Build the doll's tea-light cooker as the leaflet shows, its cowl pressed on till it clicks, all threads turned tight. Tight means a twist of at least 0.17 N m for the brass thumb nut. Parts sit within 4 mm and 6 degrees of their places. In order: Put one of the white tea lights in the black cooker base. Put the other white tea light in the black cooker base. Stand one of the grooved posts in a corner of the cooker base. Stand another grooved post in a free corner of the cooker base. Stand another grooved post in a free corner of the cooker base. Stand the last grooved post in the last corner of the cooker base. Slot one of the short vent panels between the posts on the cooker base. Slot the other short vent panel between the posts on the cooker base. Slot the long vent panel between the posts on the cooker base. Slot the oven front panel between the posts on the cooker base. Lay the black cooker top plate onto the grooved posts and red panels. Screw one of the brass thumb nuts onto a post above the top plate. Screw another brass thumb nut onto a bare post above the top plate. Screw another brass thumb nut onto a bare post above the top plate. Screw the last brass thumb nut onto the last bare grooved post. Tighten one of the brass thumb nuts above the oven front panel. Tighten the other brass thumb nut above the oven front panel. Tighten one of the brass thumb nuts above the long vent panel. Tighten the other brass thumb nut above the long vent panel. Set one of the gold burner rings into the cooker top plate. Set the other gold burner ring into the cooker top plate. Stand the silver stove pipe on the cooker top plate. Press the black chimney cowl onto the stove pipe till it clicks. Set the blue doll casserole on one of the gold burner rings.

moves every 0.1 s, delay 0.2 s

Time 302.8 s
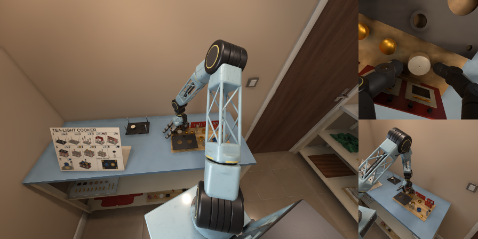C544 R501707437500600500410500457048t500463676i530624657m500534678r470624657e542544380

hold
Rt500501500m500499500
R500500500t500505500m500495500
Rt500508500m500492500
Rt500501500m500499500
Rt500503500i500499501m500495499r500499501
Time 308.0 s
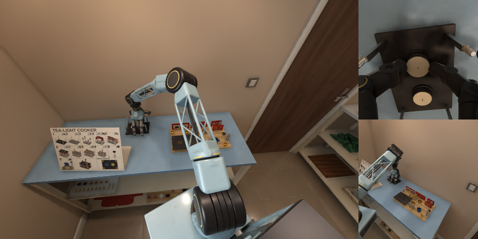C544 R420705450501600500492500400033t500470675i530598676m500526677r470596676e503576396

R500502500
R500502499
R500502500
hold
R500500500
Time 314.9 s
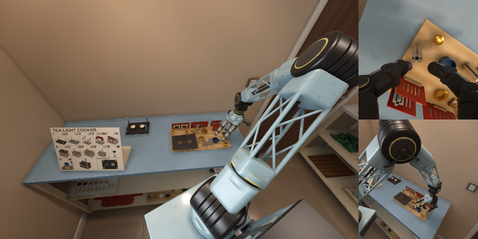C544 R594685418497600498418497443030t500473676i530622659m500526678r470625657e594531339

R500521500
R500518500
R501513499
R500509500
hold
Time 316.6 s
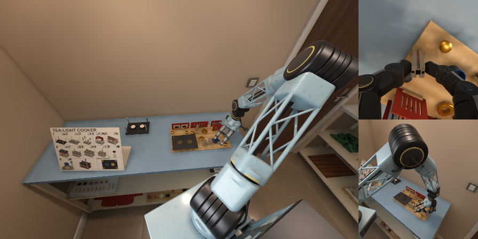C544 R594697418498600498419497442017t500478676i530621660m500519679r470625657e597537346

Rt500511496i500493505r500492506
Ri500495503r500492506
R500498500i500496503r500492506
R499492500i500493504r500492505
R498483500r500492505
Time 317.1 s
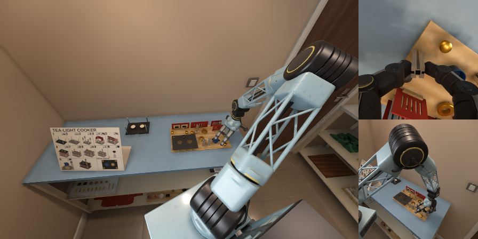C544 R594697418498600498419497442014t500479675i530611668m500517678r470614665e597537346

R494473500i500496502r500493504
R489466501i500495503r500492504
R477462502500501500500i500494503
R463461503500503500500i500495502r500494503
R449467504500504500500i500497501r500495502
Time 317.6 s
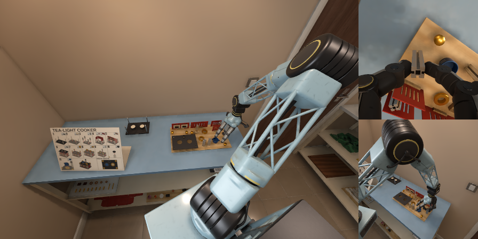C544 R592687418498600499419498442014t500479675i530604672m500517678r470602673e593531341

R440476505500504501500i500497501
R436485506499504501500i500496502r500497501e473490506
R435490506499505500500
R434495506500505500500
R433497506500505501500
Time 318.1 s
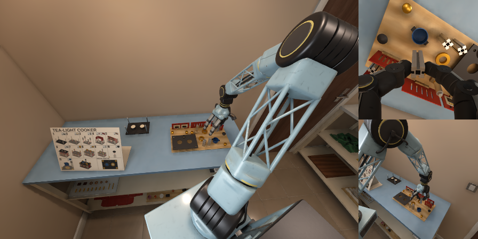C544 R566672420498600499415498447014t500479675i530596676m500517678r470595676e577521339

R434499506500505501500
R435500506500505501500
R433500506500505500500
R433500506500505500500
R434500506500505501500
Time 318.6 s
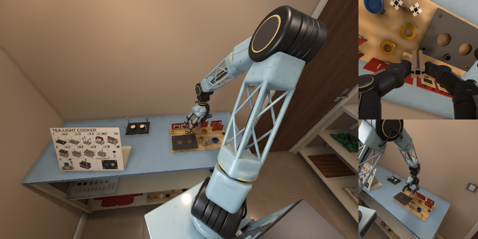C544 R532671423498600499410498455014t500479675i530594677m500517678r470594676e561520346

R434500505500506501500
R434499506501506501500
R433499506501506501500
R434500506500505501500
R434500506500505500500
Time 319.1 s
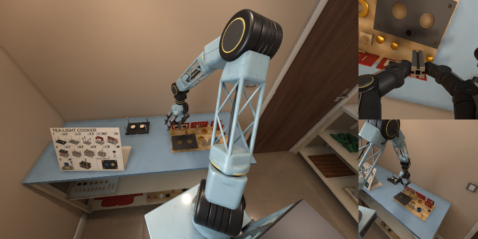C544 R497671426498600499406497465014t500479675i530594677m500517678r470594676e544522356

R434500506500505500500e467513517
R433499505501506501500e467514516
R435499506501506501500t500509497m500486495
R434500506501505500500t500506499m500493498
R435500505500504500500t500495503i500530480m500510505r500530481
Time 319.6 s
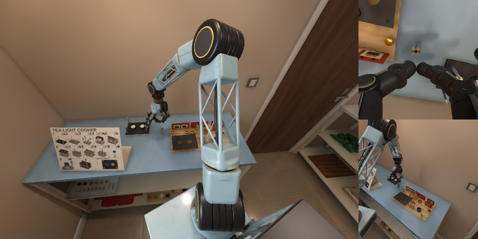C544 R463671429497600499403497475000t500486673i530594677m500506673r470594676e527528365

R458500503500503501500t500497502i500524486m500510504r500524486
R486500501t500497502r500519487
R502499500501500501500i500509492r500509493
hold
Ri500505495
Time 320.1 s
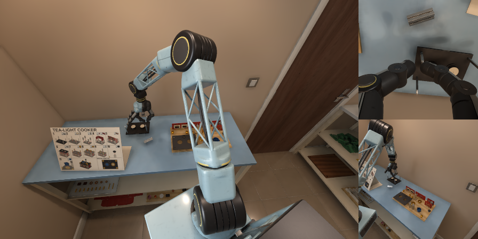C544 R438671431498600499402498482006t500484675i530618663m500513677r470617663e512535370

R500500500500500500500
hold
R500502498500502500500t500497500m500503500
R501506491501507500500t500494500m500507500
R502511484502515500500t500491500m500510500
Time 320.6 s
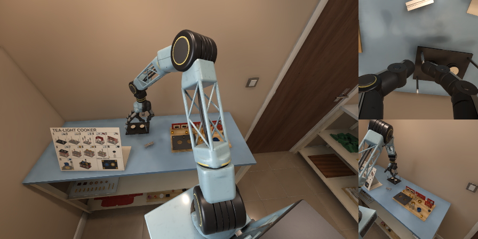C544 R438671431497600500402497481009t500482676i530624657m500515678r470624658e512534370

R502516477503523499500t500492500
R502519474504528499500
R501520473504531499500
R502518474504532498500
R502518474503532497500
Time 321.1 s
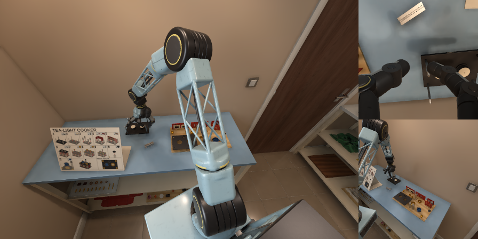C544 R438676424498600503400498506027t500474676i530624657m500524678r470624658e505531363

R501518475503532497500
R501518474503532497500
R502518475503530497500
R501517477502526497500
R501515480501520497500
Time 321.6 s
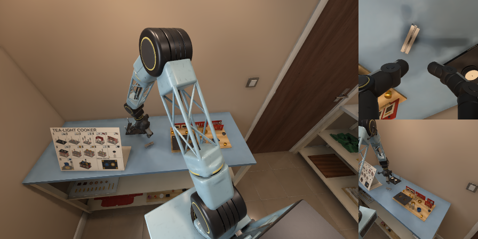C544 R440686411505600508420499560030t500472676i530624657m500525678r470624658e489528353

R501511485501514498500
R501507490501509499500
R500504494
R500501499
hold
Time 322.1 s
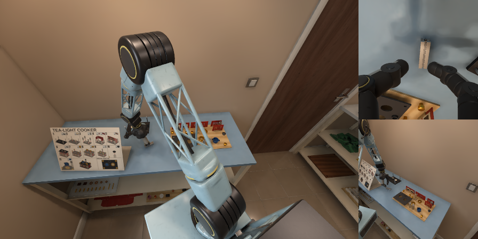C544 R440694400513599508449500586030t500472676i530624657m500525678r470624658e479530348

hold
R498506502
R495513505
R493521508
R493524508
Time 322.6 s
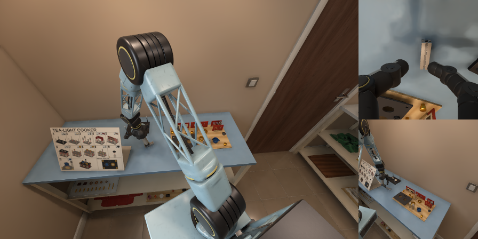C544 R440695400513599508450500587030t500472676i530624657m500525678r470624658e478531348

R495523505500499500500
R498520502
R500515501
R500510500
R500505500
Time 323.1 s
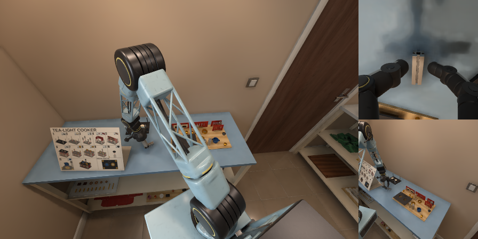C544 R437705403513599507449501586030t500472676i530624657m500525678r470624658e471539354

hold
hold
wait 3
R501501500
hold
R500502500
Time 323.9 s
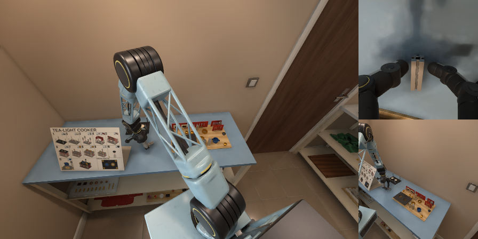C544 R437709403513599508449500586030t500472676i530624657m500525678r470624658e470541355

R500502500
R500502500
R500500500
hold
hold
hold
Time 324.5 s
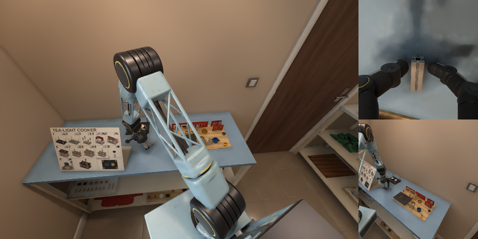C544 R437710403513599508449500586030t500472676i530624657m500525678r470624658e470541355

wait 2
Rt500501500m500499500
Rt500505500m500496500
Rt500508500m500492500
Rt500505500m500495500
Rt500505500m500495500
Rt500501500m500499500
Rt500505498i500498502m500493497r500499500
R500500501t500509497i500495504m500487495r500495504
Rt500511495i500493506m500483493r500492507
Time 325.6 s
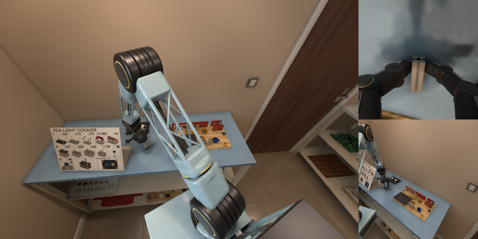C544 R437710403513599508449500586018t500478676i530624657m500519678r470624658e470541355

Rt500511496i500492506r500493506
Rt500511496i500492506r500494504
Ri500492506m500483494r500495504
Ri500504497r500503498
Ri500507495r500503498
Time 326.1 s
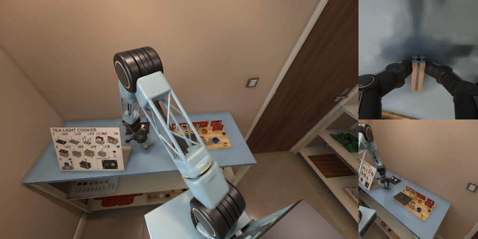C544 R437710403513599508449500586015t500480675i530615664m500518677r470611668e470541355

Rr500503498
Ri500507495r500503498
Ri500506495
Ri500505495r500503498
Ri500503497
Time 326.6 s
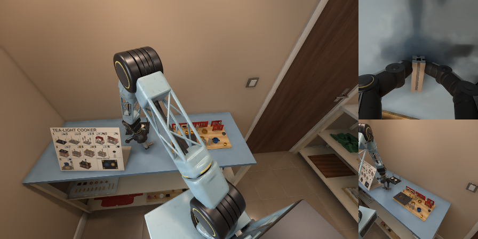C544 R437710403513599508449500586015t500480675i530621660m500518678r470613667e470541355

hold
hold
hold
R501494500497504505500e516494507
R502488500494509511500e534489515
R504485501493511514500
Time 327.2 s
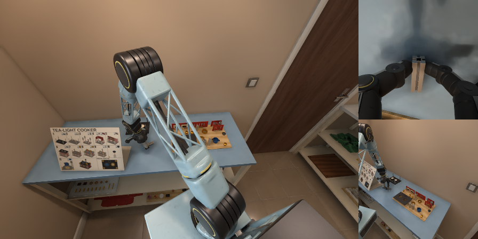C544 R437710403513599508449500586015t500480675i530626655m500518678r470615665e470541355

R503487501493511514500
R501488500494510514500
R501489501495510514500
R503490500495510514500
R502491500496510514500
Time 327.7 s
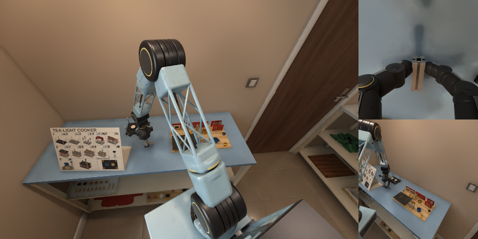C544 R438704403495600498463500593015t500480675i530626655m500518678r470615665e489536363

R502491500496509514500
R502491499496509513500
R502492500497509513500
R501493500498509514500
R502493499498509514500
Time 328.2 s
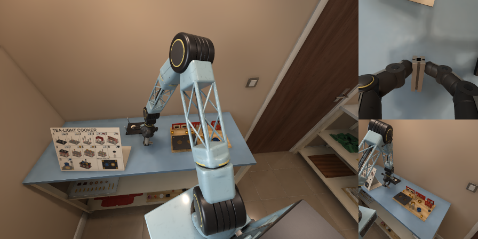C544 R438699404471596494479500598015t500480675i530626655m500518678r470615665e512536371

R502493500498509514500
R502493499499509514500
R501493500500510514500
R502493499500510514500
R501493499500510514500
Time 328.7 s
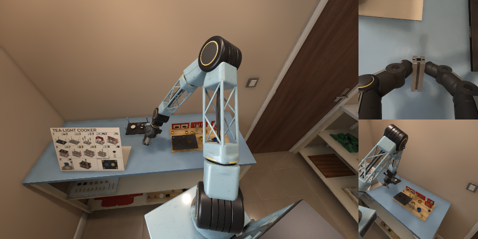C544 R438695404450586498496500600015t500480675i530626655m500518678r470615665e539542379

R501493500501510516500
R501492501503512517500e569556513
R501492501503513518500e564560510
R500495501504512518500e554563509
R499502502505512518500e544567511
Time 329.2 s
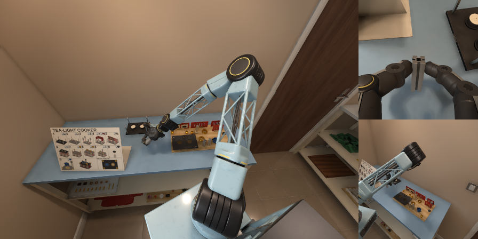C544 R438690404429569513517499599015t500480675i530626655m500518678r470615665e571562386

R499508503505511517500e533569511
R498511502505511516500e525570510
R499514500506512516500e517571510
R500516500508513516500e506571511
R499517499509513516500e498568512
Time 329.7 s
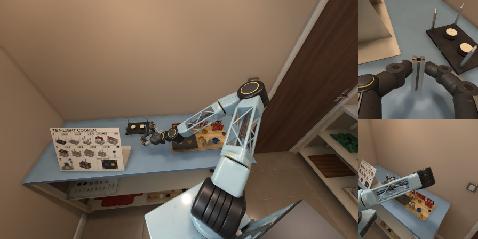C544 R438690406417544534537499593015t500480675i530626655m500518678r470615665e590593391

R498517498508511514500e497569508
R499514497506509511500
R500509498504505506500
hold
hold
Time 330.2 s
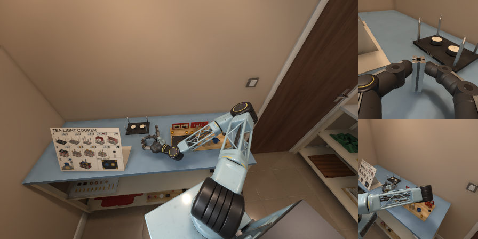C544 R438697406418517555556500583015t500480675i530626655m500518678r470615665e592627394

hold
hold
R499502500500500499500
R499505500500500498500
R499506500
R500505500
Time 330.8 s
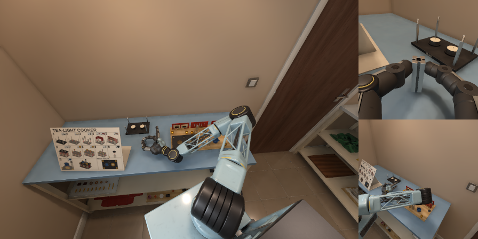C544 R437699406419516556557499582015t500480675i530626655m500518678r470615665e591631394

R500504500
R500503500
R500500500
hold
hold
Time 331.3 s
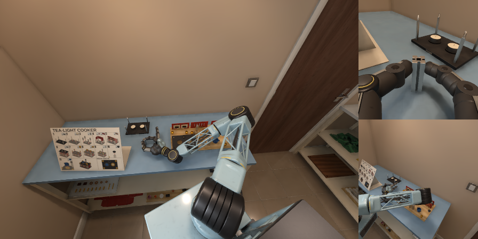C544 R437701406419516556557498582014t500480675i530626655m500518678r470615665e590632395

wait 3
Rt500508497m500487495r500502498
Rt500503499m500496499r500501499
Rt500499500m500501500r500500501
hold
Rt500499500r500499501
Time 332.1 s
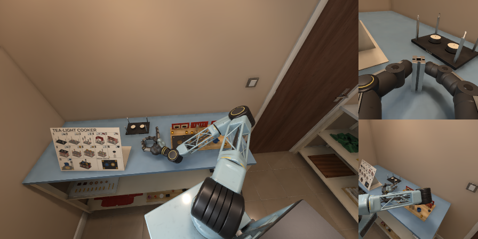C544 R438700406419516556557498582016t500479675i530626655m500519678r470616664e590631395

R500499499t500499500m500501500
R504497497t500497500m500503500
R509494494t500492500m500508500r500503497
R515488490i500499501r500506495
R517484488t500495500r500505496
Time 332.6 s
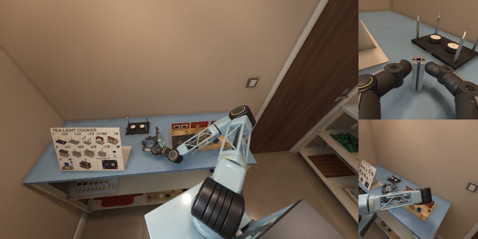C544 R439700405419517556557498582022t500477676i530626655m500522678r470615665e591631394

R515484489r500509492
R511487492r500505496
R506492496r500505496
R502497498r500505496
hold
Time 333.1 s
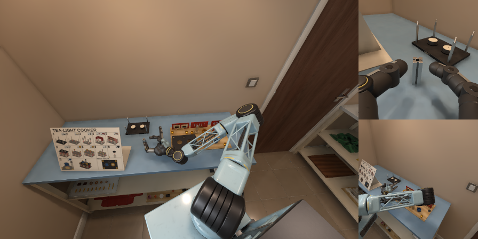C544 R446693400419517556557498582034t500471676i530625656m500528678r470621661e598624391

hold
R499494501499500498500t500501500m500498500
R498488502497500495500t500502500i500499501m500496499r500499500
R496487502494500490500t500506499i500495505m500491498r500496503e488455504
R496489502491500486500t500501500i500500501m500499500r500501499e485449501
